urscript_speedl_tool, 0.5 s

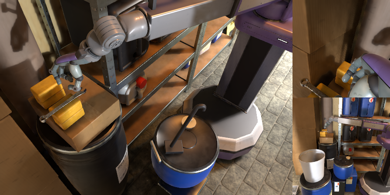R -239 516 452, -23 87 -43, -89 0 47, 12, tips 17 26 105, 17 69 106, 7 36 87, -9 31 78, -18 32 70. Camera 1594, 1 78 63, 100 -2 0

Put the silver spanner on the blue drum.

speedl(in_tool([-0.001, -0.002, 0.001, 0.00, 0.00, 0.00]), a=5)
rq_move(223)
set_thumb([0.000, 0.000, 0.000])
set_index([0.000, 0.000, 0.000])
set_middle([0.000, 0.000, 0.000])
set_ring([0.000, 0.000, 0.000])
set_little([0.000, 0.000, 0.000])
